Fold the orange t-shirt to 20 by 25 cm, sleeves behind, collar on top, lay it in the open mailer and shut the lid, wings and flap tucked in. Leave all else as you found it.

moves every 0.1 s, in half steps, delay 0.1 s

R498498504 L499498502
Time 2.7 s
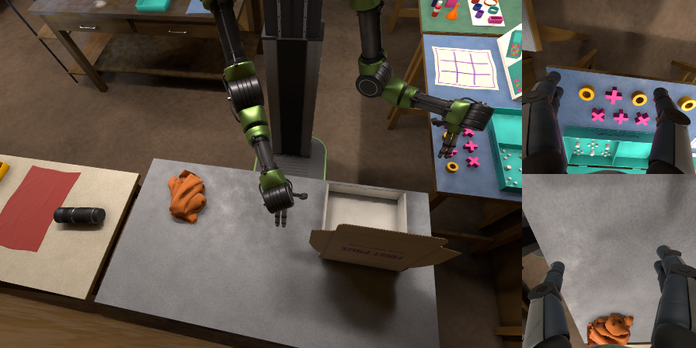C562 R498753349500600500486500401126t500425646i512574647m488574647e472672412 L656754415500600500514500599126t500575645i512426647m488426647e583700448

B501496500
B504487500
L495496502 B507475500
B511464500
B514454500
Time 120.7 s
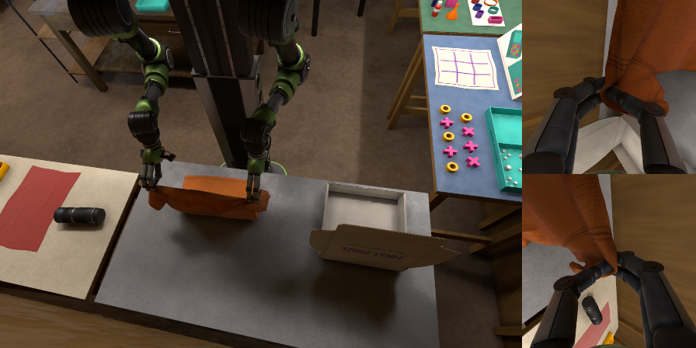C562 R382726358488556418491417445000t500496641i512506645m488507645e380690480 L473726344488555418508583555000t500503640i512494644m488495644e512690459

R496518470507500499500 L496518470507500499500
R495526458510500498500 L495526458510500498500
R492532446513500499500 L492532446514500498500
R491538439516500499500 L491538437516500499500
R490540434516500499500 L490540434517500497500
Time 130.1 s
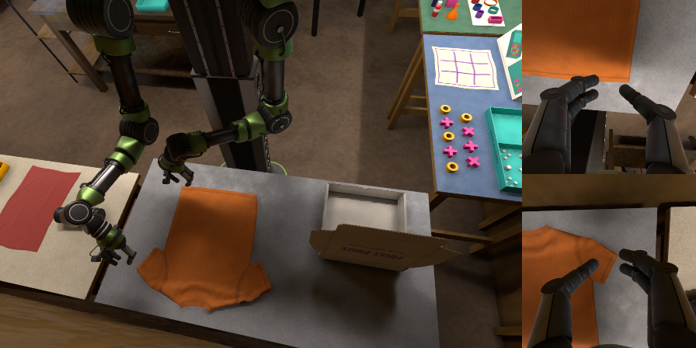C562 R359744299494593463401499513028t500477646i512522647m488522647e374698403 L399748376501600493401502517029t500523646i512478647m488478647e493703415

L493498515
hold
R501498503 L501498503502500501500
hold
hold
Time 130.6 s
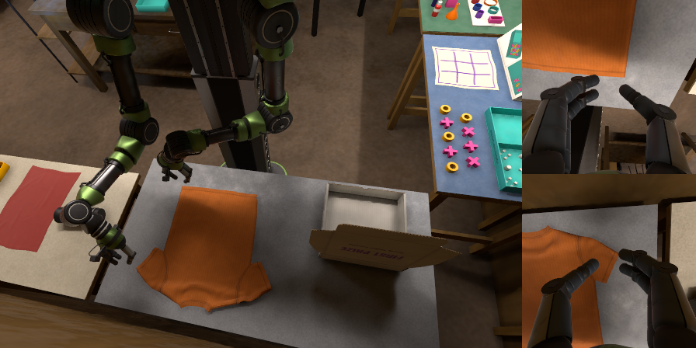C562 R359744299495593463401500515028t500477646i512522647m488522647e374699403 L398747379499600495401500515028t500523646i512478647m488478647e493703415

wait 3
L502500501
hold
hold
R501506503500504500500 L501508503
R503518503500508500500t500499500i500501500m500501500 L498518504i500499500
R503534503502514501500 L496532505501500498500
R504546502503520503500 L491542505m500499500
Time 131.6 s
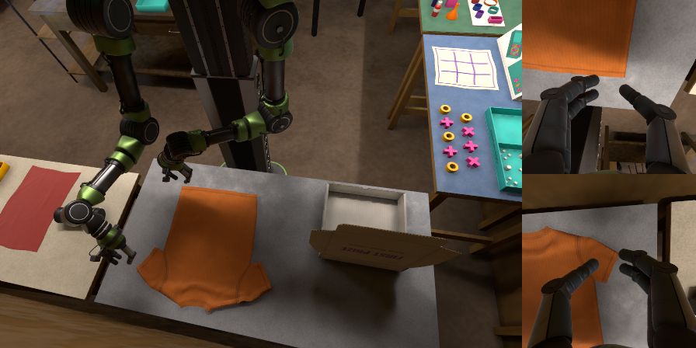C562 R359745299494593463401500516028t500477646i512522647m488522647e374699404 L398749379499600495401500515028t500523646i512478647m488478647e493703415

R504558502503524503500 L489554506502500496500
R504568502503528503500 L487562505503500497500t500501500
R503574503503530503500 L486568507503500497500
R502576505503532503500t500499500i500501500m500501500 L484570506503500497500i500499500m500499500
R504578506502532505500 L484570506
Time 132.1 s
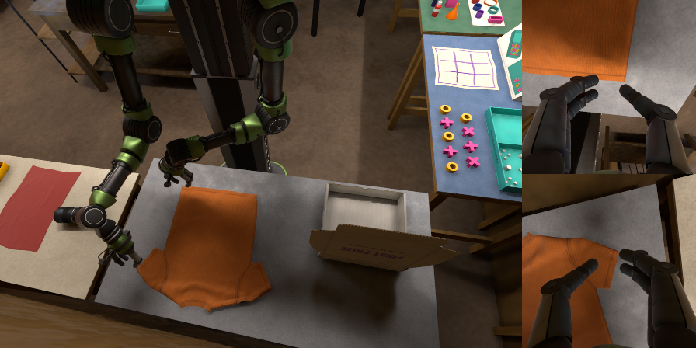C562 R359757299487594468406498533030t500476646i512523647m488523647e376699406 L395760380501600497401502515030t500524646i512477647m488477647e491703414

R504576506502532505500 L486570507502500496500
R505570504503528503500 L486564507
R504562502503526503500 L489558506503500499500
R502550501501520503500 L491546505503500499500
R501538503501516503500 L494534504
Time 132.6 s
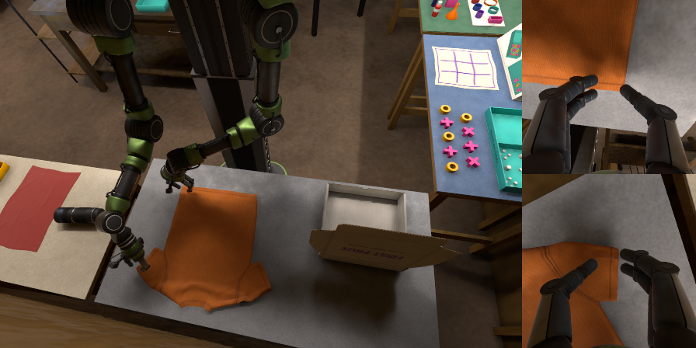C562 R359773300478594474415494552032t500475646i512524647m488524647e378699405 L392774381504600499401504515031t500524646i512476647m488476647e486703412

R503528503 L497526503
R503522503 L500522504
R502520501 L501520503
R502518501 L501518503
R502512501 L502514501
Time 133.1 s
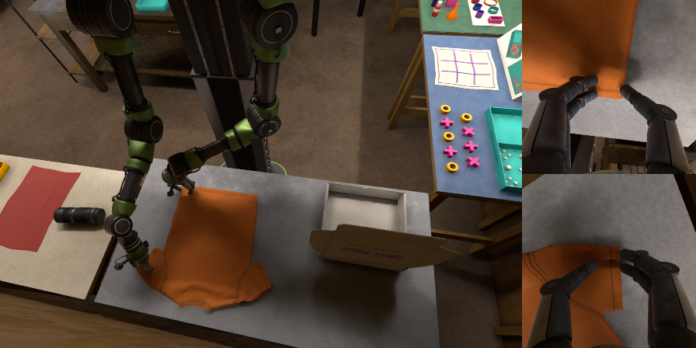C562 R359780300475594476419493558032t500475646i512524647m488524647e378699404 L391780381504600499401504515031t500524646i512476647m488476647e483703411

R501506503
L502506501t500502500
Rt500499500
hold
Lt500503500i500500499
Rt500502500i500498500m500499500 Lt500498499i500502499m500502499
Rt500507498i500494498m500495499 Lt500495499i500505499m500505499
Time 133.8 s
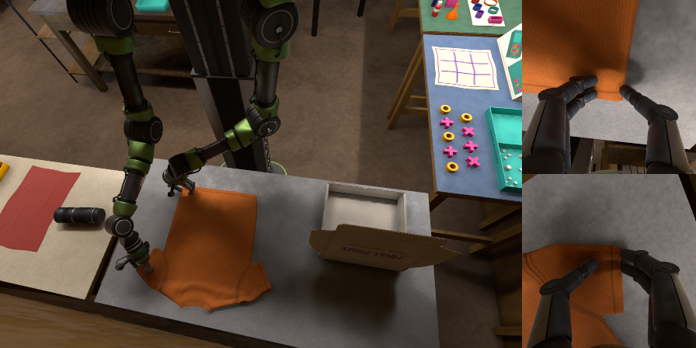C562 R359781300475594476419493558031t500475645i512524647m488524646e378699403 L391781381504600499401504515031t500524645i512476646m488476647e483703411

Rt500511497i500491498m500492498 Lt500491498i500508499m500508498
Rt500510497i500492498m500491498 Lt500488497i500510498m500510498
Rt500511496i500491497m500488497 Lt500486495i500512497m500512497
Rt500507498i500494498m500491498 Lt500491497m500508498
Rt500506499i500494499m500493499 Lt500495499m500505499
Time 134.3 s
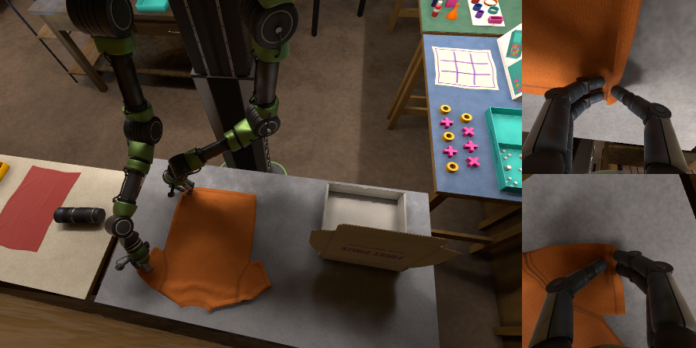C562 R359781300475594476419493558007t500489641i512513644m488514644e378699403 L391782381504600499401504515004t500509641i512488644m488488644e483703411

Rt500502500i500497500 Lt500501502i500501501m500501501
Rt500503500i500496500m500496500
Rt500501500i500498500m500497500 Lm500500501
Rt500504499i500496499m500496499 Lt500497500i500503500m500503500
Rt500503500i500497500m500497500
Rt500507497i500494498m500494498 Lt500492497i500507498m500507498
Rt500507497m500494498 Lt500492496i500508497m500508497
Rt500512494i500490496m500489496 Lt500488494i500511496m500511496
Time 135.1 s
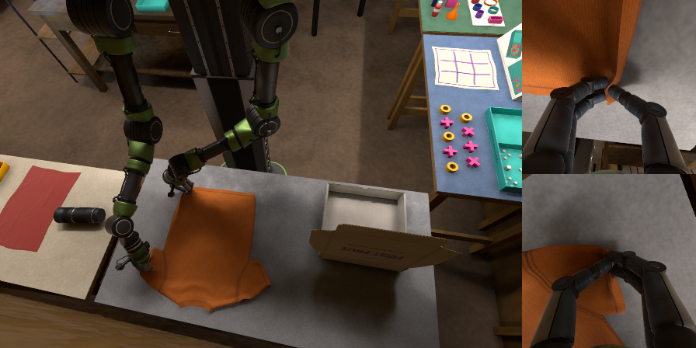C562 R359781300475594476419493558000t500495641i512506644m488508643e378699403 L391782381504600499401504515000t500507642i512492644m488491644e483703411

Lt500488494
Rt500516491i500487494m500486494 Lt500483490i500515493m500515493
Rt500517490i500486493m500485494 Lt500481489i500516492m500516492
Ri500486493 Lm500516492
Rt500517490
Ri500486493
Rm500485493
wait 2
R503494499 L502498501
R504484500 L504494502
R509470500499498502500 L504490500499500502500
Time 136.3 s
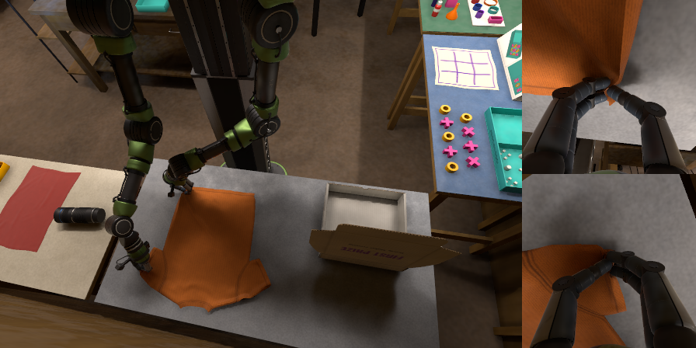C562 R359781300475594476419493558000t500495641i512505644m488507644e378699403 L391782381504600499401504515000t500506641i512493644m488493644e483703411

R513458501499496502500t500513494i500490496m500489496 L506484501501500503500
R520448500499494502500t500507497i500494498m500494498 L508478501500500504500
R527444499501492503500t500504499i500496499m500496499 L511476500501500507500
R534444498500490504500t500505498 L515476500500500509500
R541446497500486504500m500495498 L516476499502500510500
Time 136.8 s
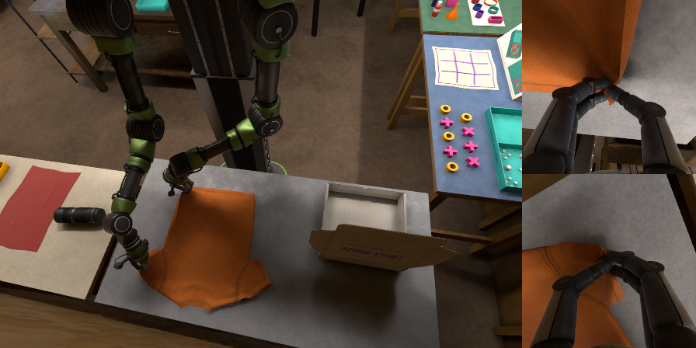C562 R362773300475594475417492555000t500495642i512506644m488507644e379700406 L392778381502600500401502515000t500505641i512493644m488493644e486703412

R546450497502484505500 L518478499501500512500
R552454497502482505500i500495498 L520480500501500513500
R554458496501482507500 L522482501502500514500
R559462496499482506500 L524484500502500514500
R562468495499480506500 L525486498502500514500
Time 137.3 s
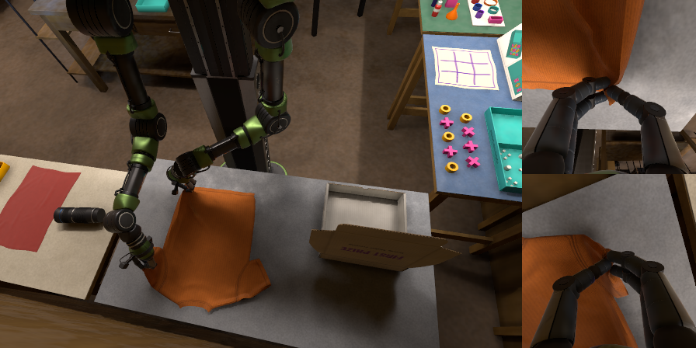C562 R371763299474593473412489546000t500495642i512506644m488507644e381700407 L395774381494600501401493515000t500505641i512493644m488493644e492703415

R562474495501480507500 L525488498501500516500
R564478494501478507500t500506498 L525488498503500517500
R566482495501478507500 L525490498503500517500
R566486495501478507500 L525492498503500517500
R569488494501476507500m500494498 L525494498501500518500
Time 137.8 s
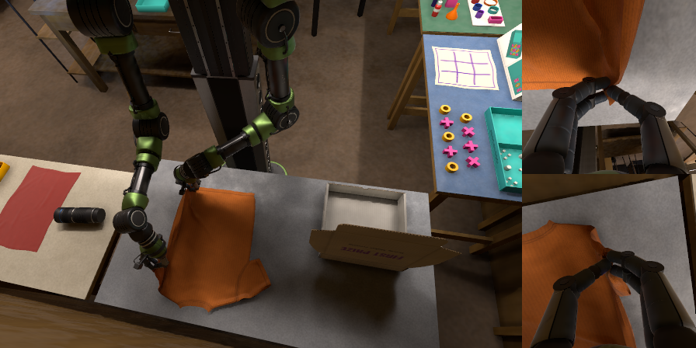C562 R384758297473591470407484533000t500495642i512506645m488507645e384700406 L400772380482598503403482515000t500505641i512493644m488493644e500703419

R569494494501476507500 L527496499501500518500
R569500494501476507500i500494498 L527496499501500518500
R566504495501478507500t500506497 L527500499503500517500
R566508495501478507500 L525500498503500517500
R564514494499478506500t500507497 L524504500503500517500
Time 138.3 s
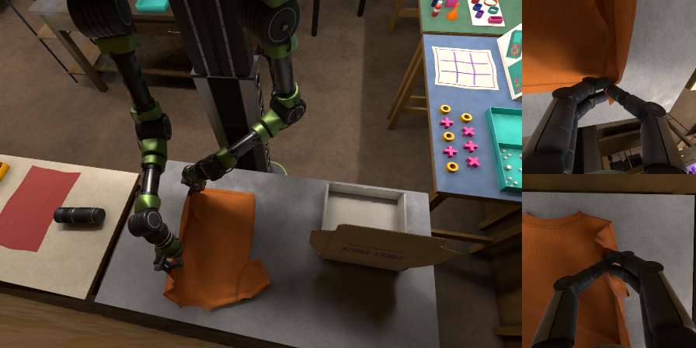C562 R398757295474590466404478517000t500495643i512506645m488507645e387699403 L405771379470595505406470515000t500505641i512493644m488493644e505702424

R563520496499478506500m500493498 L522506499501500516500
R561526497499478506500 L524508500501500516500
R559528496501480507500 L522510499501498516500
R554534496502480505500i500494497 L520512500501498516500
R552542497502482505500 L518514499501500513500
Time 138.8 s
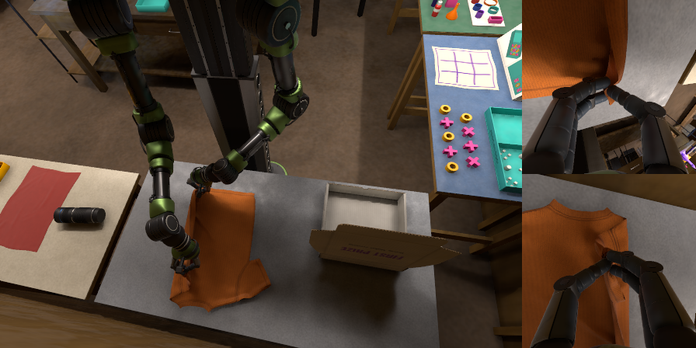C562 R411761294474589462404473502000t500495643i512505645m488507645e391697399 L409772379459591507410459514000t500505641i512493644m488493644e508701429

R544548496500484504500 L516516499501500512500
R538552499498488504500 L513518499500500509500
R527550499499490502500 L511518500501500507500
R522548501 L508518501
R513540501500496500500 L504516502500500504500
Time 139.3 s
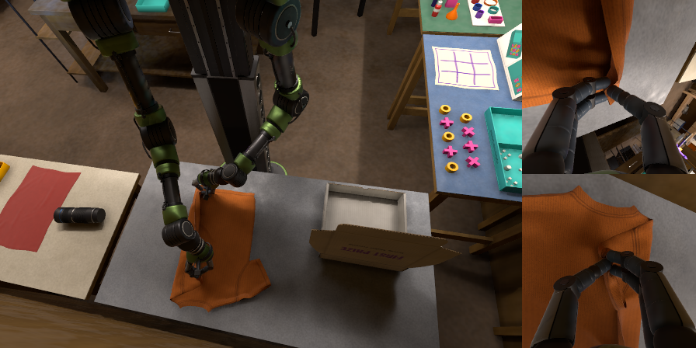C562 R420771292475588460405470492000t500495643i512505645m488507645e394695394 L412775378452588507413452513000t500505641i512493644m488493644e508701431

R508530501500496500500 L504512502
R504518502
hold
L499502502
hold
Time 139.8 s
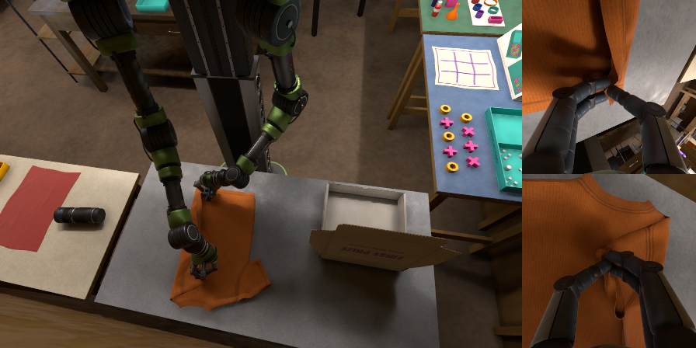C562 R421778292476588460405470489000t500495643i512505645m488507645e396694391 L413777378450587507414450513000t500505641i512493644m488493644e507701431

L499500502
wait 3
L499500502
hold
R500500500
hold
hold
R499498502
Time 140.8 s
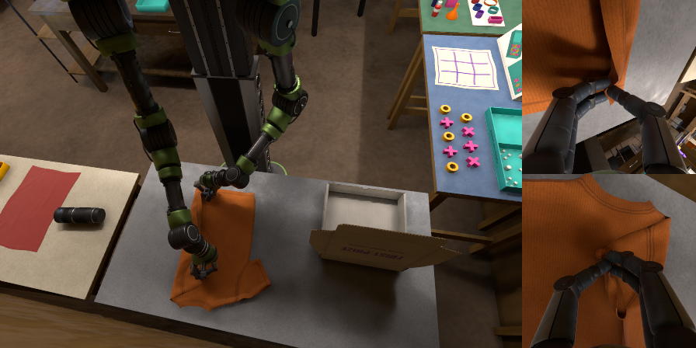C562 R422778292476588460405470489000t500495643i512505645m488507645e396693391 L413778378450587507414450513000t500505641i512493644m488493644e507701431

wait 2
R499498502499500497500 L501500503500500491500
R499498502501500494500 L501500503498500481500
R500500500500500489500 L504500502496500474500
R502500501501500487500 L504498502496500470500
R502500501501500487500 L504498500494500469500
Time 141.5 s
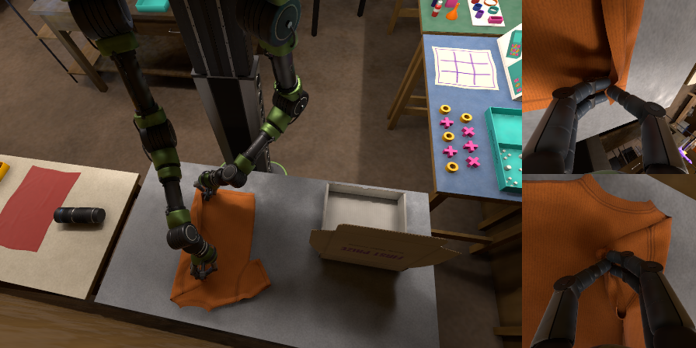C562 R422778292479589460404472489000t500495643i512505645m488507645e395694391 L414778378457590507411457513000t500505641i512493644m488493644e508701430

R502498501501500487500 L504498500494500469500t500484491i500513494m500514494
R504498502500500489500t500504498i500496498m500496498 L504500500495500473500t500487494i500511496m500511496
R505498502500500489500t500497501i500503500m500502500 L506498501497500479500t500489495i500509496m500510496
R508498501502500490500t500492502i500507501m500506501 L506498501498500481500t500493497i500506498m500506498
R508496501502500490500t500490503i500509502m500507502 L506498501498500481500t500503501i500497500m500498500
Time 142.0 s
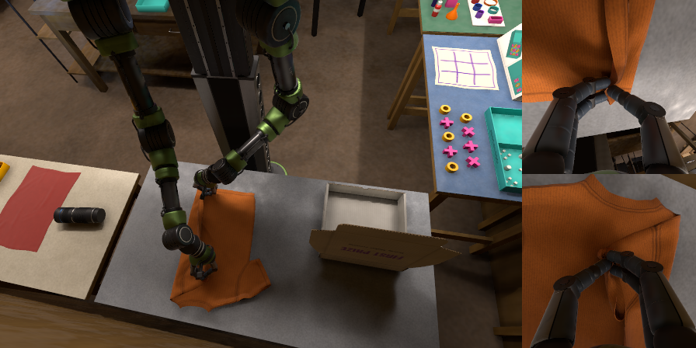C562 R422778292486591461403481489000t500494643i512506645m488507645e394694391 L415778378476597504404476515000t500506642i512493644m488493645e508702427

R508496501501500492500t500491502i500508501m500508501 L506498501498500481500t500510503i500492502m500492502
R508496501500500489500i500506501 L506498501498500481500t500511503i500491502m500492502
R508496501500500489500t500495500i500505500m500505500 L506498501498500481500t500512503i500490502m500491502
R508496501500500489500i500504500 L506498501498500481500t500506501i500495501m500495500
R508498501500500491500t500495500i500505500m500504500 L508498501498500481500t500505500i500495500m500494500
